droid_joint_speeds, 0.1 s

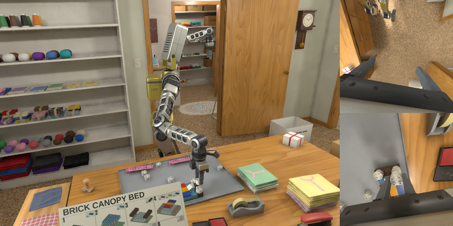R joints -26 53 52 66 -128 93 -67, 166 -699 102, 0 -1 -100, 30 -95 1, 30. L joints -14 138 35 80 136 -106 19, 385 337 568, 0 0 -100, 0 100 0, 110. Torso joints 469. Base. Camera 48 -1600 795, -1 94 -35, 100 -1 -4

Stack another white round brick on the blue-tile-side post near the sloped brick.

[0.07, -0.03, -0.14, -0.13, -0.01, -0.16, -0.04, 0.80, 0.00, 0.00, 0.00, 0.00, 0.00, 0.00, 0.00, 0.00, 0.000, 0.000, 0.000, 0.00]
